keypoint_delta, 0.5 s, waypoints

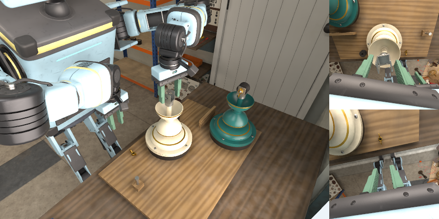R -182 561 587, 0 100 0, -61 0 -79, 29. L 14 448 602, 0 100 1, -81 0 -59, 54. Base. Camera 1529, 0 65 76, 100 1 0

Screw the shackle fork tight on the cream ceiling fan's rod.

R500500500 L500500500547500527452500472
